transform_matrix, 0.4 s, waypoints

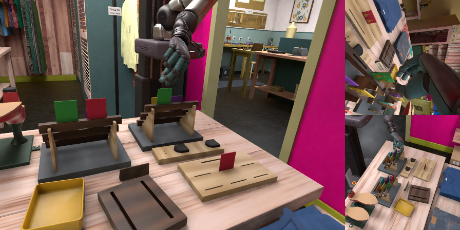R 494 -255 215, -4 -64 -77, 99 -13 6, 14, tips 15 33 125, 24 61 125, 7 62 125, -10 40 66, -21 39 59. Base. Camera 1051 -581 355, -78 51 -36, 52 85 6
matrix: 0.134 0.990 -0.038 0.494 0.756 -0.127 -0.642 -0.255 -0.641 0.058 -0.766 0.215; gripper: 0.014; thumb: 0.015 0.033 0.125; index: 0.024 0.061 0.125; middle: 0.007 0.062 0.125; ring: -0.010 0.040 0.066; little: -0.021 0.039 0.059
base: 0.000 0.000 0.000

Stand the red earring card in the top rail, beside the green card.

matrix: 0.117 0.992 -0.041 0.494 0.761 -0.116 -0.638 -0.257 -0.638 0.044 -0.769 0.195; thumb: 0.014 0.032 0.124; index: 0.024 0.062 0.126; little: -0.022 0.039 0.059
